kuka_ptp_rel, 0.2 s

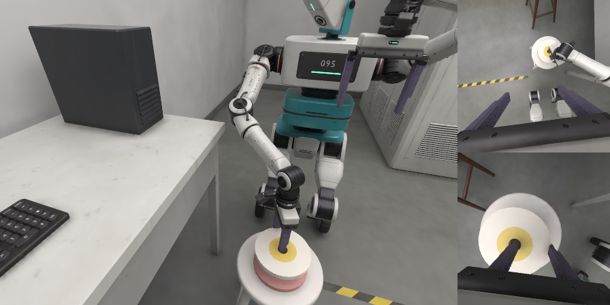R joints 64 8 -90 54 -108 73 -61, 528 -65 529, -1 0 -100, -94 -34 1, 73. L joints 127 26 -97 92 123 -98 66, 418 98 984, 0 0 -100, 0 -100 0, 128. Torso joints 195. Camera 1083 -83 1191, -82 -25 -52, -30 96 1

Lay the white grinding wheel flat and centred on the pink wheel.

R: PTP_REL {A1 -2.21, A2 -2.83, A3 -0.57, A4 -6.25, A5 -0.27, A6 -3.01, A7 -2.68}
R: GRIP(63.4)
